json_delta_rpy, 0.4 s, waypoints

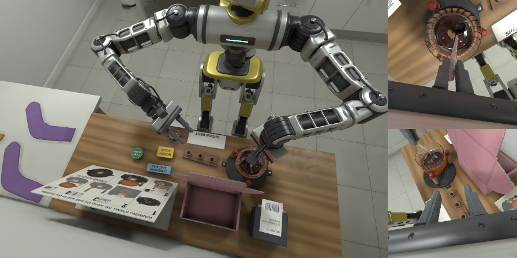R 439 -121 248, 29 73 -61, 93 -37 0, 42. L 431 151 204, -4 4 -100, -74 -67 0, 12. Base. Camera 675 0 889, -38 -14 -91, -21 98 -6

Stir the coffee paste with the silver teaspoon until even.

{"right": {"position": {"x": -0.2, "y": 0.3, "z": 0.3}}, "left": {"position": {"x": -10.8, "y": 59.8, "z": -0.1}, "rotation": {"roll": -0.1, "pitch": -0.4, "yaw": 0.0}, "grip": 0.00}}
